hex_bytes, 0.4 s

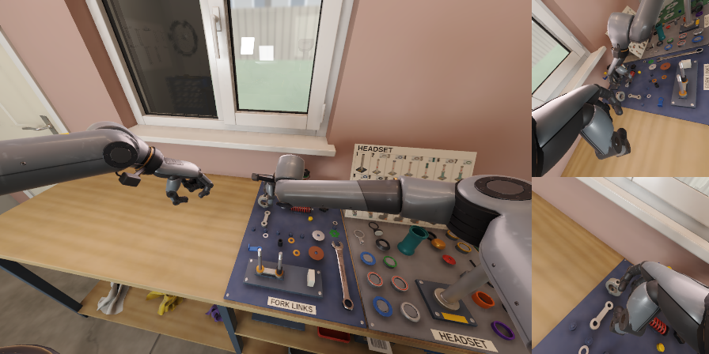R 8 452 493, -20 98 -4, -2 4 100, 16, tips 17 24 108, 26 68 109, 6 44 75, -13 40 67. L -200 334 367, 1 100 0, -79 1 -62, 13, tips 17 -25 108, 26 -67 109, 6 -44 75, -13 -40 67. Base. Camera 567, 0 58 81, 100 0 0

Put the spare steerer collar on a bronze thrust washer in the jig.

828B439B47A87C2996D5E800800800800800800800800800800800800800800800800800800DC5800800800800800800800800800800800800800800800
